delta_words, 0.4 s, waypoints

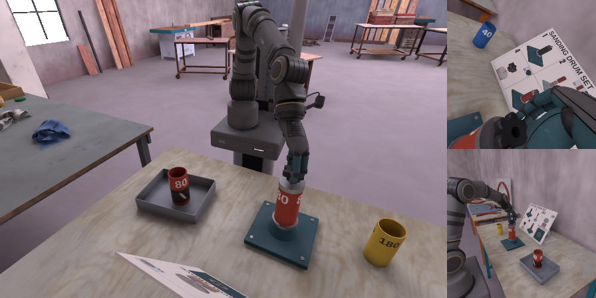R 151 321 407, 0 100 0, -2 0 -100, 38, tips 11 13 104, 18 62 105, 3 66 105. Base. Camera 532, -1 54 84, 100 1 0

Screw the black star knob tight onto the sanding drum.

R right 19 up 1 near 17 ccw 1 open 16t501491500i500509500m500505500 B500500500
